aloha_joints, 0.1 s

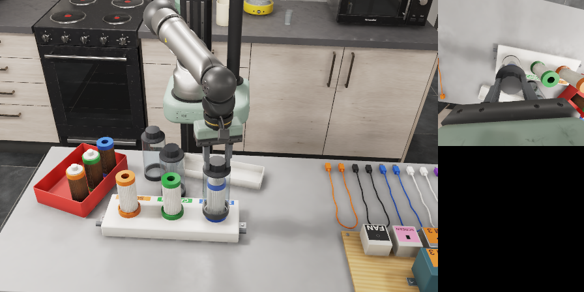R joints 16 48 54 68 -37 81 -163, 650 126 223, 0 0 -100, 27 -96 0, 42. Torso joints 579. Base. Camera 1514 161 911, -81 -3 -59, -5 100 2
[0.276, 0.844, 0.935, 1.185, -0.654, 1.409, -2.837, 0.38, 0.579, 0.000, 0.000, 0.000]

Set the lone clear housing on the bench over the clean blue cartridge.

[0.285, 0.852, 0.950, 1.196, -0.669, 1.402, -2.919, 0.29, 0.579, 0.000, 0.000, 0.000]
